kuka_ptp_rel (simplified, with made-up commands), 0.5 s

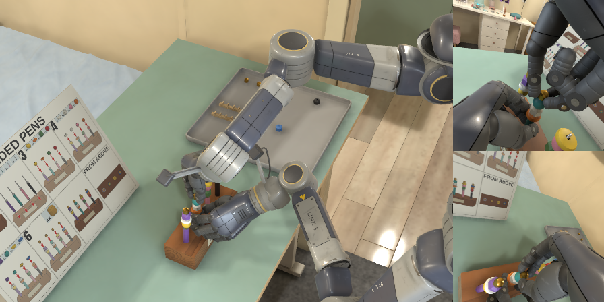R joints -2 90 -94 64 61 -108 123, 558 -29 156, 1 0 -100, 49 -87 0, 6, tips 13 33 125, 24 54 126, 6 55 126, -10 41 61, -21 40 55. L joints -4 34 -63 84 -31 -89 146, 558 -32 86, 74 -36 -57, -43 -90 0, 4, tips 15 -39 124, 21 -57 125, 4 -60 125, -12 -53 122, -27 -55 109. Torso joints 627. Base. Camera 393 808 1111, 9 -71 -70, -99 -12 0

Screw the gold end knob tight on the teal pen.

R: PTP_REL {A1 19.78, A2 2.54, A3 -2.40, A4 25.60, A5 -6.28, A6 30.74, A7 -39.42}
R: GRIP(18.8)
R: SET_thumb({thumb_x 1.5, thumb_y -3.6, thumb_z 0.2})
R: SET_index({index_x -0.8, index_y 8.4, index_z -0.1})
R: SET_middle({middle_x 0.0, middle_y 5.3, middle_z 0.1})
R: SET_ring({ring_x 0.1, ring_y -0.2, ring_z 2.1})
R: SET_little({little_x -0.5, little_y -1.0, little_z 3.2})
L: PTP_REL {A1 0.10, A2 -0.09, A3 0.01, A4 0.00, A5 -0.04, A6 0.13, A7 0.00}
L: GRIP(0.0)
